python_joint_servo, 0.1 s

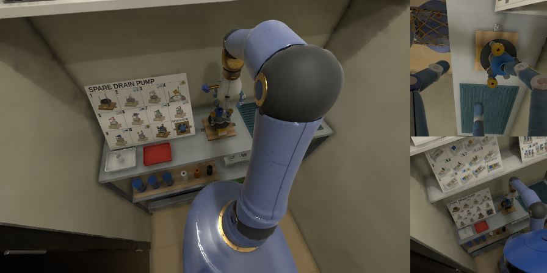R joints 1 10 -5 102 1 68 18, 467 -37 206, 0 0 -100, 91 -40 0, 92, tips 0 -58 147, 45 26 147, -45 26 147. Torso joints 510. Base. Head -11 55. Camera 11 138 674, 57 -11 -81, -18 -98 0
arm.servo_j([0.020, 0.181, -0.081, 1.774, 0.016, 1.190, 0.311])
arm.gripper.move(0.092)
arm.move_thumb(0.000, -0.058, 0.147)
arm.move_index(0.045, 0.026, 0.147)
arm.move_middle(-0.045, 0.026, 0.147)
torso.move(0.510)
base.move(0.000, 0.000, 0.000)
head.move(-0.185, 0.953)

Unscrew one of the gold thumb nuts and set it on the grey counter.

arm.servo_j([-0.014, 0.209, -0.138, 1.752, 0.033, 1.185, 0.788])
arm.gripper.move(0.074)
arm.move_thumb(0.000, -0.050, 0.147)
arm.move_index(0.035, 0.020, 0.147)
arm.move_middle(-0.035, 0.020, 0.147)
